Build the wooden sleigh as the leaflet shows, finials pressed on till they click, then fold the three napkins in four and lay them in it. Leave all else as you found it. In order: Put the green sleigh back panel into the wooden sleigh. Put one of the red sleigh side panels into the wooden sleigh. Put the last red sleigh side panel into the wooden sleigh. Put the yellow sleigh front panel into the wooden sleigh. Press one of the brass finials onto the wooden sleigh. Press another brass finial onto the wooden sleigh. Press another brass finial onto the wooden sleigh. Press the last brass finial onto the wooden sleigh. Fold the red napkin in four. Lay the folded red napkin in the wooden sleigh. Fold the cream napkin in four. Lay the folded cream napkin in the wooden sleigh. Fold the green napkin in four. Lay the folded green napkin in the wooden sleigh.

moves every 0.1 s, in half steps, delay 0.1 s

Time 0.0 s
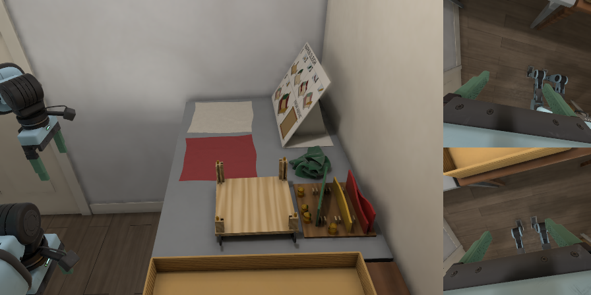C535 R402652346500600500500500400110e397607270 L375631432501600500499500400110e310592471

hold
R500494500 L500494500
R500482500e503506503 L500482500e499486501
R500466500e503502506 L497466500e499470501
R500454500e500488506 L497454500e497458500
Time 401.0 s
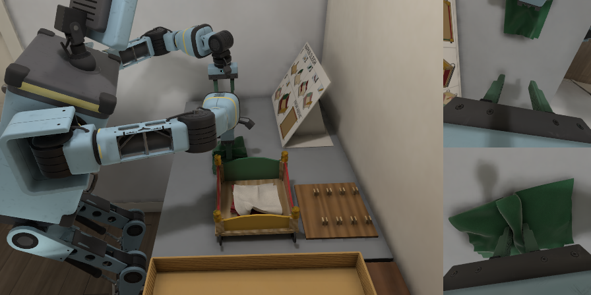C535 R491688507501600500499500400022e474613434 L490651556500600500400500502050e425605596

hold
R500508500500500500503
R499508499500500500495
hold
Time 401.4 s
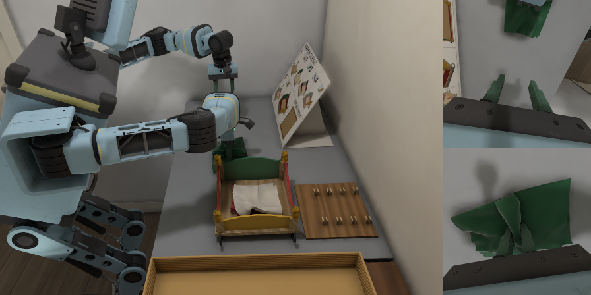C535 R491688507500600500499500400015e474614434 L490651556500600500400500502050e425605596

hold
hold
R500508500499500499495
R500508500500500500495
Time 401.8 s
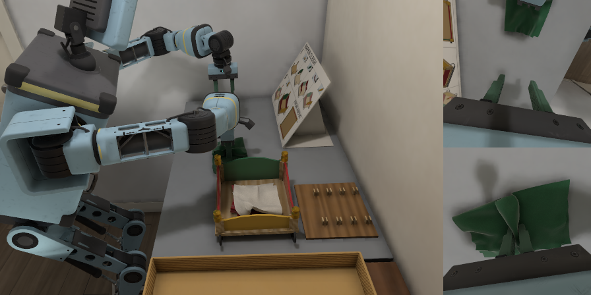C535 R491688507501600500499500400008e474613434 L490651556500600500400500502050e425605596

R499508499499500501500
hold
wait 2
R501498499
R501492499
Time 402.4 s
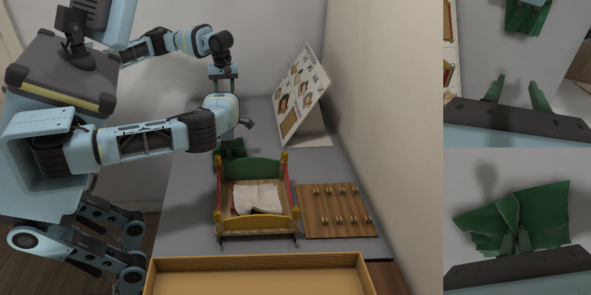C535 R491688507500600500499500400008e474613434 L490651556500600500400500502050e425605596

R501478499
R501466499
R501460499
R501458499
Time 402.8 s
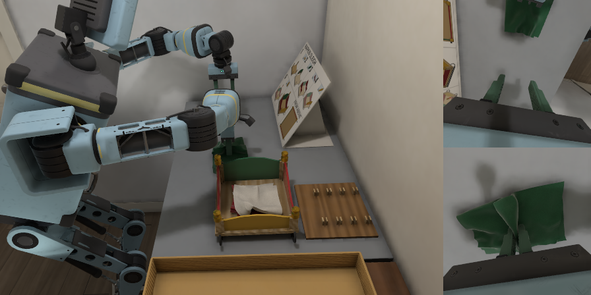C535 R491683507500600500499500400008e474610433 L490651556500600500400500502050e425605596

R503456500
R503458500
R501458499
R501456499
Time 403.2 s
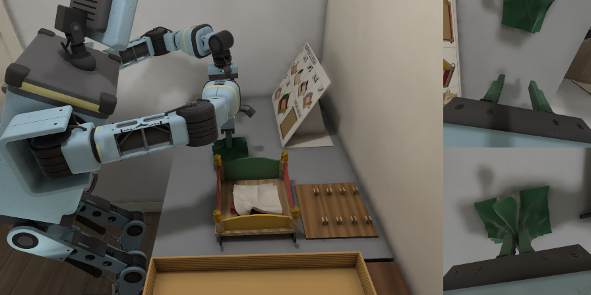C535 R492674507500600499499499400008e474605432 L491651556500600500400500502050e425605596

R501456499
R503458497
R503460497
R501462499
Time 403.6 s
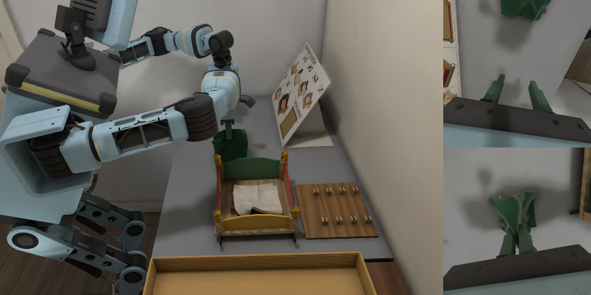C535 R492664506500600499499499400008e474600431 L491651556500600500400500502050e425605596

R503472500
R503480500
R500490500501500501500
hold
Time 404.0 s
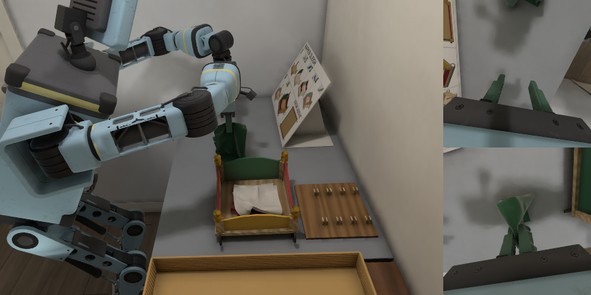C535 R492659506500600499499499400008e474598431 L491651556500600500400500502050e425605596

hold
hold
hold
hold
